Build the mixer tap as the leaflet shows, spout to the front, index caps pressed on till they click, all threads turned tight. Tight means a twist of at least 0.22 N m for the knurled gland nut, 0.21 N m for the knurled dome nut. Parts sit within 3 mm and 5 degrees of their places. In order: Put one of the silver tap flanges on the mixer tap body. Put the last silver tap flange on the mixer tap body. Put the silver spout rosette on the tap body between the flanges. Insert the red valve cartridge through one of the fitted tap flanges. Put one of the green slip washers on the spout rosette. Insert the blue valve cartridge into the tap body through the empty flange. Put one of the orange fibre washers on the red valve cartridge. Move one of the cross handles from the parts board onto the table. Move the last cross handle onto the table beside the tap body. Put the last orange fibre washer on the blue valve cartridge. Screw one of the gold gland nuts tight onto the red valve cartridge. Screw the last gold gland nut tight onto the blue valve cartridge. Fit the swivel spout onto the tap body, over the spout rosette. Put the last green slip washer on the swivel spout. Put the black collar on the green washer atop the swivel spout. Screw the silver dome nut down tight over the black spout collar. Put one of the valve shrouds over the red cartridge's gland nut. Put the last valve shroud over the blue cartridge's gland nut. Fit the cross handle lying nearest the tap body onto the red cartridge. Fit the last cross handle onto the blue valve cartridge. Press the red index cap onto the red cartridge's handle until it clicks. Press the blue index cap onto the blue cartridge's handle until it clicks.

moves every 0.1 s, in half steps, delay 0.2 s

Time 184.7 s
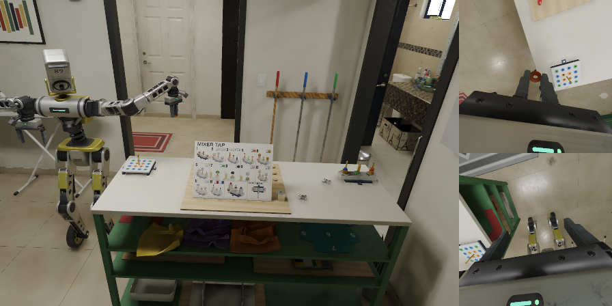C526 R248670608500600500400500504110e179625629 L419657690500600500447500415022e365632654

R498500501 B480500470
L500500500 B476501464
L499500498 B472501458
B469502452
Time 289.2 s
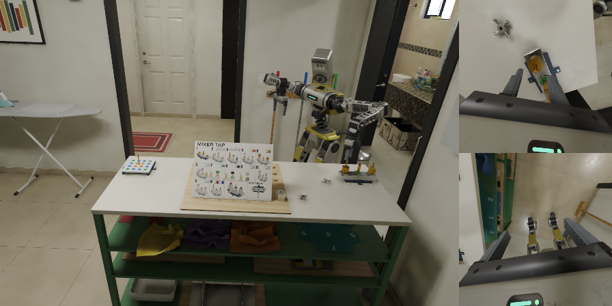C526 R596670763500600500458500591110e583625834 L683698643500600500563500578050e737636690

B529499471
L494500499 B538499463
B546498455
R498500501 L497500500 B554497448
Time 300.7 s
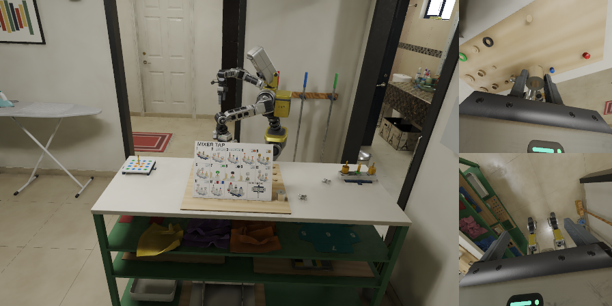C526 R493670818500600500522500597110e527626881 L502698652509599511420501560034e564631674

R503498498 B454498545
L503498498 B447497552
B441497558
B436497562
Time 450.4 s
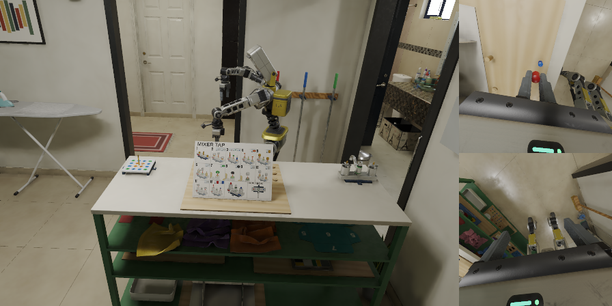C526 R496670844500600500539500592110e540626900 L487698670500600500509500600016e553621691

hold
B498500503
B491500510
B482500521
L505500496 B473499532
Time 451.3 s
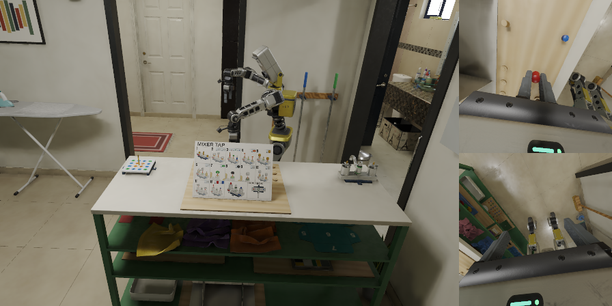C526 R509670823500600500524500597110e543626888 L528698649500600500494500600016e584621682

B440496572
B437495576
L503498500 B435495578
B434495578
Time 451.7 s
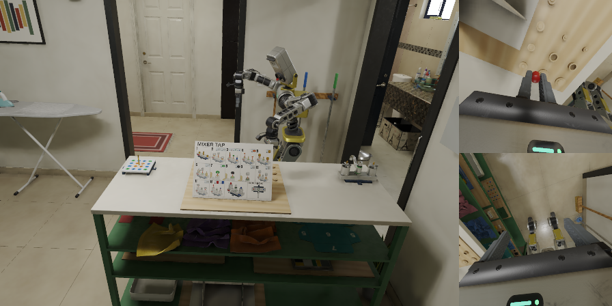C526 R533670796500600500502500600110e551626868 L590698632500600501472500596016e636621676

L501500502 B435495577
B438496575
B441496571
B445496565
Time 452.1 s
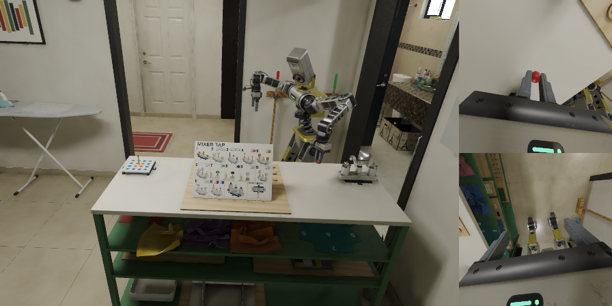C526 R560670778500600500482500598110e565626849 L651698628500600500453499588016e693621683

B451497558
B459498550
L494500499 B467499541
B475499531
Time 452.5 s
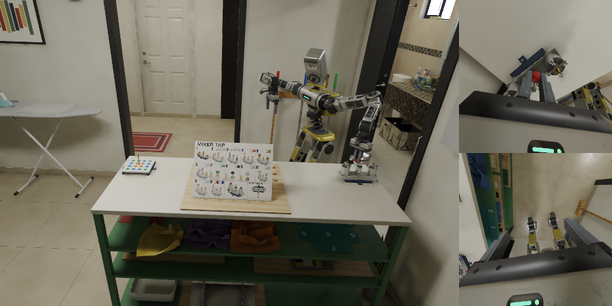C526 R589670766500600500463500593110e579626838 L707698637500600500436499577016e734621697

B483500520
R497502502 L497500500 B492500509
L494500499
hold
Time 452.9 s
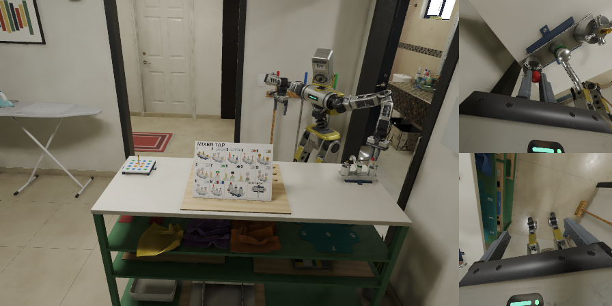C526 R597670764500600500458500591110e584626834 L721698641500600500432499574016e749621704

hold
hold
L504504502
L504508502
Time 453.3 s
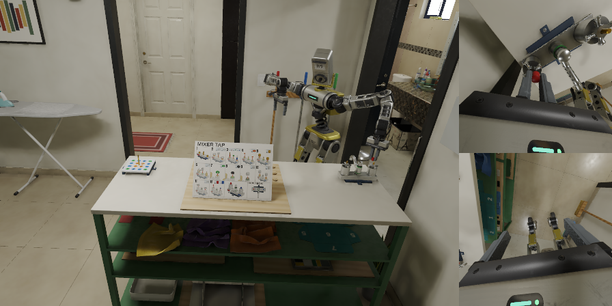C526 R596670764500600500458500591110e584626834 L720698641500600500432500574016e748621703

hold
L503502500
hold
hold
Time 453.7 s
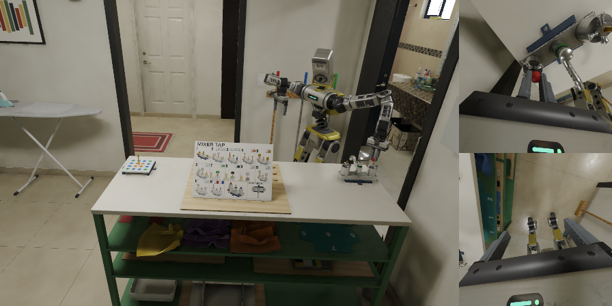C526 R597670764500600500458500591110e584626834 L721699641500600500432500574016e749621704

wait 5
L497500500
hold
hold
hold
hold
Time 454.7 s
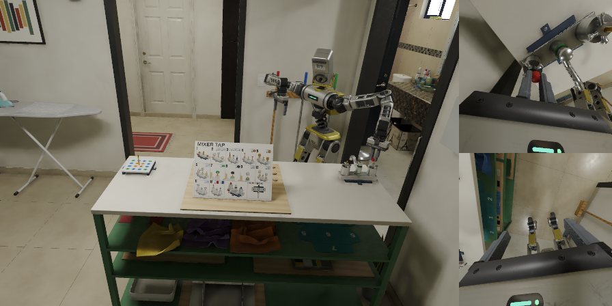C526 R597670764500600500458500591110e584626834 L720699641500600500432500574016e749621704

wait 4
L510506503
L519512506
L514516505
L504516502
hold
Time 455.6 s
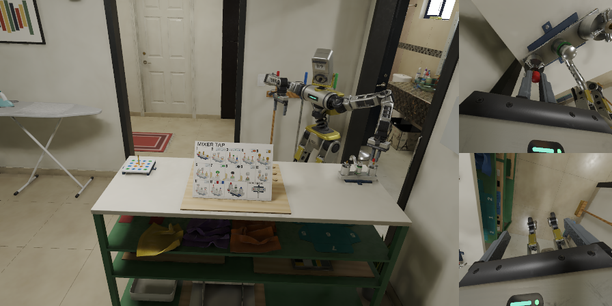C526 R597670764500600500458500591110e584626834 L723701642500600500432500574016e749622704

hold
hold
L500508500
L500516500
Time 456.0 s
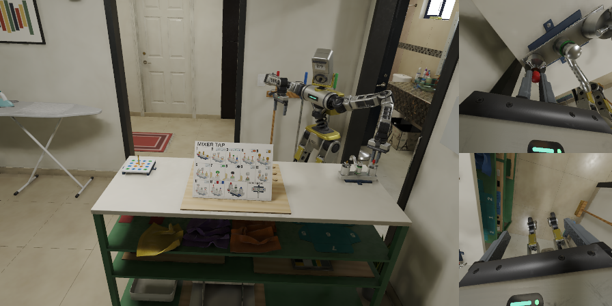C526 R597670764500600500458500591110e584626834 L723702642500600500432500574016e749622704

L500512500
L500504500
hold
hold
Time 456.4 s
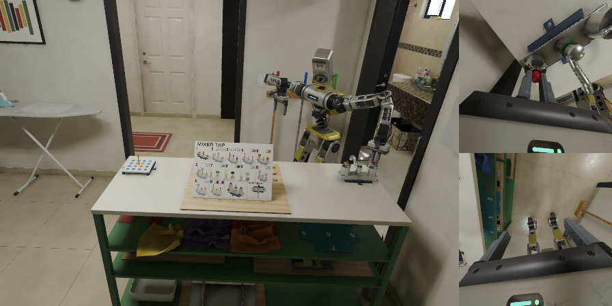C526 R597670764500600500458500591110e584626834 L723705642500600500432500574016e749623703

L500506500
L500512500
L500518500
L500524500
L500528500
L500530500
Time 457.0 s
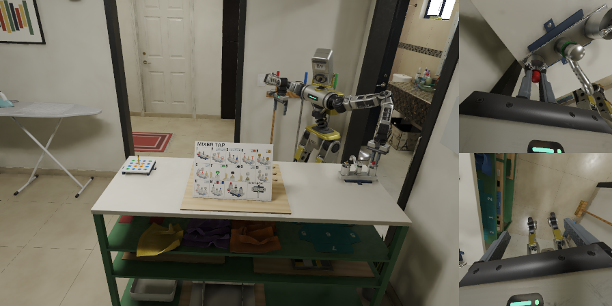C526 R596670764500600500458500591110e584626834 L723705642500600499432500574016e749623703

L500532500
hold
hold
hold
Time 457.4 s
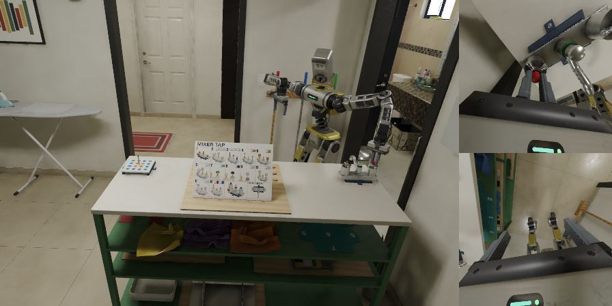C526 R596670765500600499458501591110e584626834 L723705642500600499432500574016e749623703

L500522500
L500514500
L500508500
L500502500
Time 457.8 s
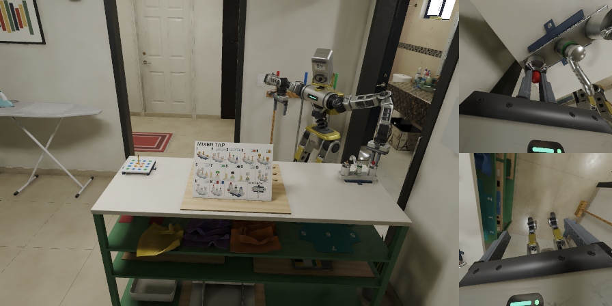C526 R596670764500600500458500591110e584626834 L723705642500600499432500574016e749623703

L500500500
hold
hold
L500500500500500500510
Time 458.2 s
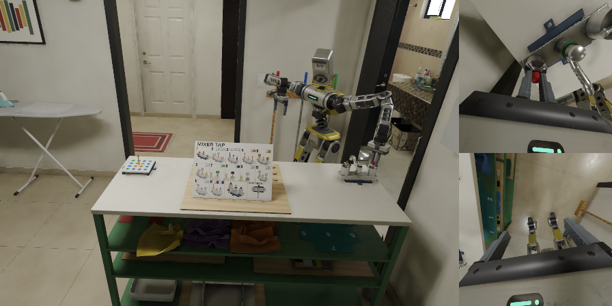C526 R597670764500600500458500591110e584626834 L723705642500600500432500574016e749623703

L500500500500500500509
hold
hold
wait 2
L497482500500500500504
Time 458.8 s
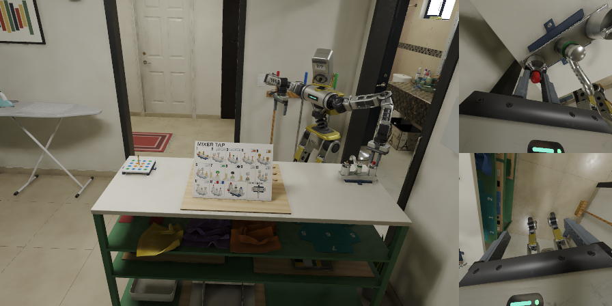C526 R597670764500600500458500591110e584626834 L723705642500600500432500574025e749623703

L489466498
L459466495
L426478490
L402490485
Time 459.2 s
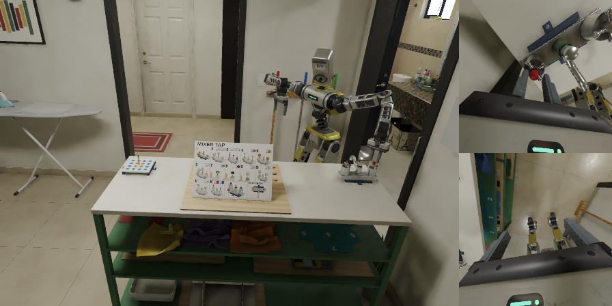C526 R597670764500600500458500591110e584626834 L719700641500600500432500574029e748622703

L394498484500502500500
L391500483
L393502482
L402508485
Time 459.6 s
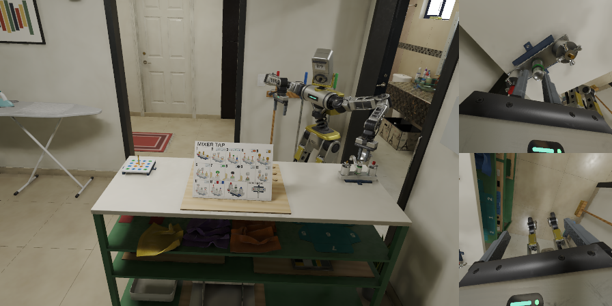C526 R597670764500600500458500591110e584626834 L694698638500600500433500574029e740628694

L417516489
L450524492500502500500
L479528495
L494518499
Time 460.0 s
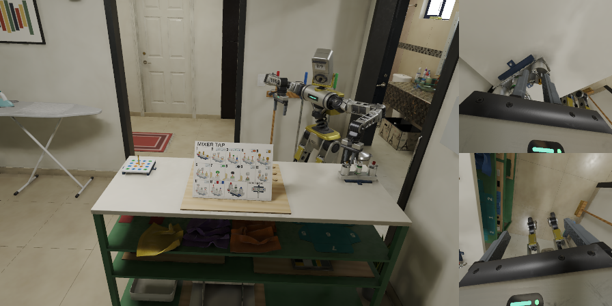C526 R596670764500600500458500591110e584626834 L679702636500600500433500575029e731641685

hold
hold
hold
B503500497
B510500489
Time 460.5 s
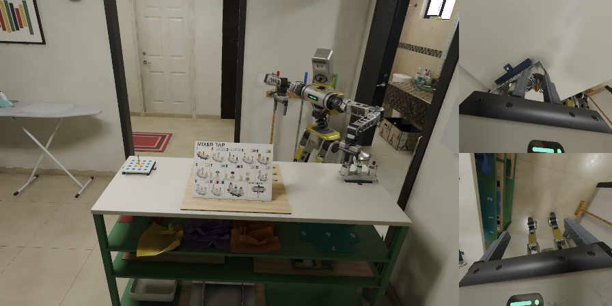C526 R597670764500600500458500591110e584626834 L679704635500600500434500575029e730642685

B519500477
L494502499 B529499464
R496502501 B538498453
L496500501 B545497444
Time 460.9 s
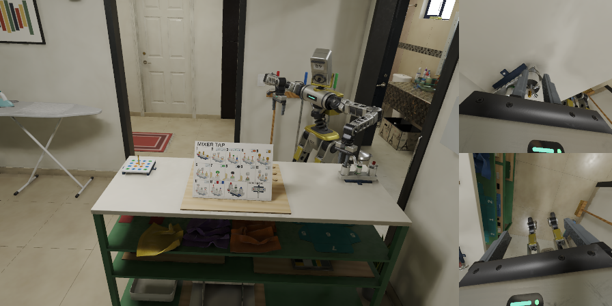C526 R590670766500600500463500593110e579626838 L665704634500600500437500578029e715642680

L496500501 B551497436
B556497430
R498500501 B560496426
B561496424
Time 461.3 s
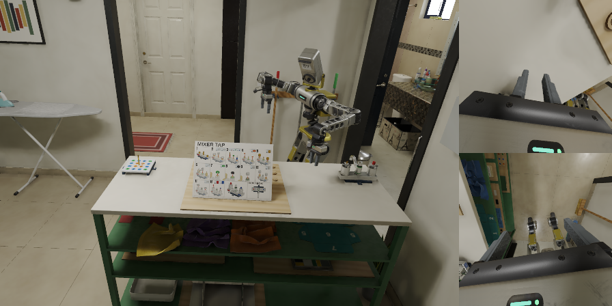C526 R564670777500600500480500598110e566626851 L615704634500600500452500588029e670643669

B561495424
R501500502 B559496426
B555496431
B550497437
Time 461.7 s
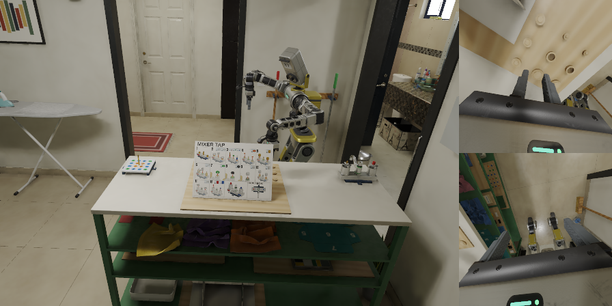C526 R531670801500600500505500600110e554626869 L543704649501600500476500597029e613643668

B544497445
B536498455
B527499466
R503498498 L503498498 B518500478
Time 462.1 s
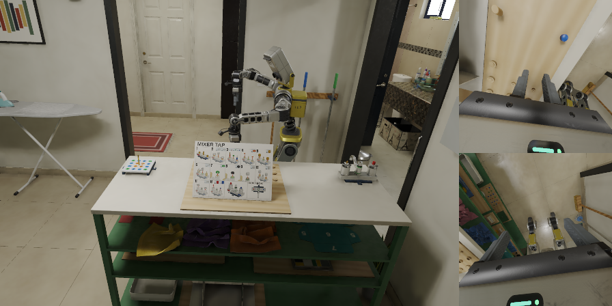C526 R514670821500600500522500597110e547626884 L500704669501600500493500600029e571643677

L505500496 B508500490
R502500496 L505500496
hold
hold
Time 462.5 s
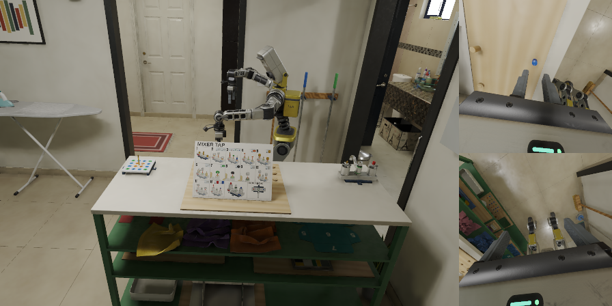C526 R510670826500600500527500596110e546626888 L490704675501600500498500600029e562642680

hold
R498500501
hold
hold
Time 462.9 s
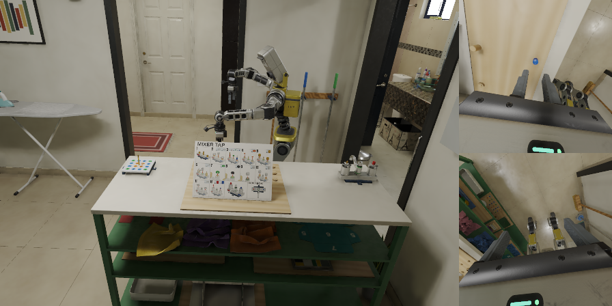C526 R511670826500600500526500596110e546626888 L491704675500600500497500600029e562642679

L500518500
L503538500
L503560500
L503574500
L501578502
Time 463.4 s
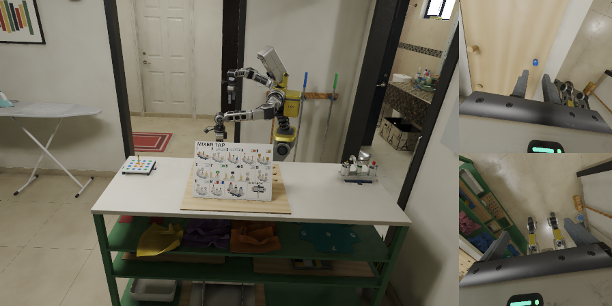C526 R510670826500600500526500596110e546626888 L491709675500600500497500600029e562643680

L501574502
L500558500
L500540500
L500520500
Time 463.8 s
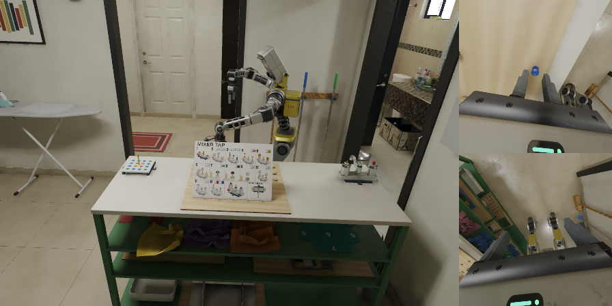C526 R510670826500600500526500596110e546626888 L491726675501600500497500600029e559648680

hold
hold
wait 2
L502498499
hold
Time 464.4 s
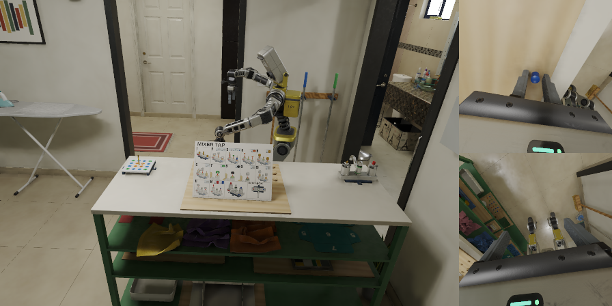C526 R510670826500600500526500596110e546626888 L491730675500600500497500600029e559649680

hold
hold
L500500500500500500472
hold
hold
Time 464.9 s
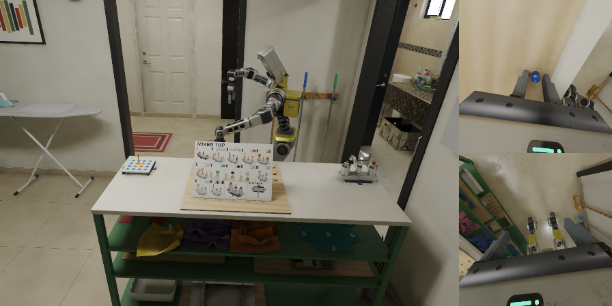C526 R510670826500600500526500596110e546626888 L492729675500600500497500600016e559649680

hold
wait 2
L500478500
L500454500
L505426504
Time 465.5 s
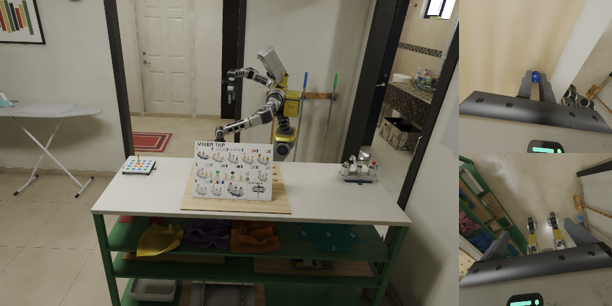C526 R510670826500600500526500596110e546626888 L492728675500600500497500600016e559648680

L510408510
L515400514500498500500
L517406517
L515428514502498499500
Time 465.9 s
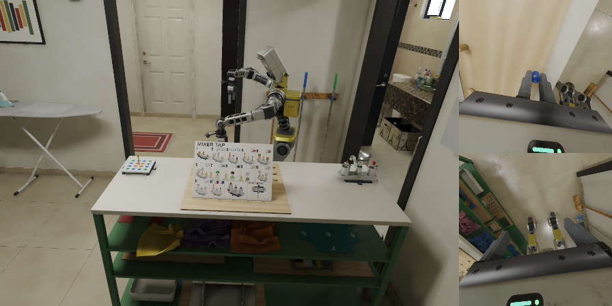C526 R510670826500600500526500596110e546626888 L494707677500600500497500600016e564639679

L509452508
L504478505
L501494502
hold
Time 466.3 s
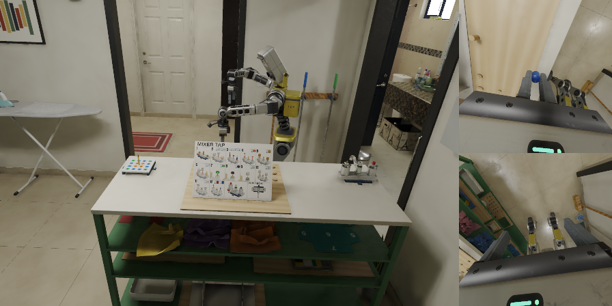C526 R510670826500600500526500596110e546626888 L496698679500600500496500600016e567634679

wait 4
L500502500
hold
hold
hold
